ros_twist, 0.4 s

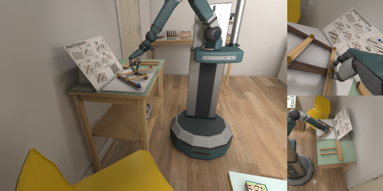R 296 -504 854, 2 -6 -100, 40 -91 6, 2, tips 8 34 124, 21 58 126, 6 44 70. Base. Camera 1284 -164 1174, -85 -25 -46, -25 97 -7

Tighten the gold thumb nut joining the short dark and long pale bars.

twist: {linear: {x: 0.000, y: 0.000, z: 0.000}, angular: {x: 0.00, y: 0.00, z: 0.00}}
gripper: {position: 0.000}
thumb: {thumb_x: 0.005, thumb_y: 0.001, thumb_z: 0.000}
index: {index_x: -0.005, index_y: 0.001, index_z: 0.000}
middle: {middle_x: 0.000, middle_y: 0.000, middle_z: 0.000}
cmd_vel: {linear: {x: 0.000, y: 0.000}, angular: {z: 0.000}}
